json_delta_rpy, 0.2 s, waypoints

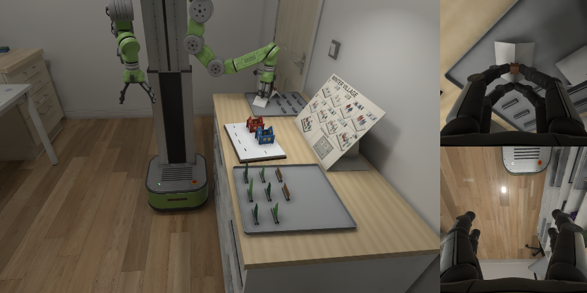R 367 -125 1006, 0 0 -100, 0 100 0, 126, tips 18 -74 147, 18 74 147, -18 74 147, -18 -74 147. L 161 562 923, 0 0 -100, -77 64 0, 9, tips 19 14 146, 18 -12 147, -18 -5 144, -18 8 145. Base. Camera 1531 128 1524, -82 10 -57, 11 99 3

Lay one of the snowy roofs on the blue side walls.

{"right": {"position": {"x": 0.1, "y": -0.1, "z": 0.0}}, "left": {"position": {"x": 0.0, "y": 0.2, "z": 0.1}, "grip": 0.00, "thumb": {"thumb_x": 0.0, "thumb_y": -19.5, "thumb_z": -9.4}, "index": {"index_x": 0.0, "index_y": 28.5, "index_z": -15.4}, "middle": {"middle_x": 0.0, "middle_y": 21.1, "middle_z": -12.0}, "ring": {"ring_x": 0.0, "ring_y": -20.6, "ring_z": -11.9}}}
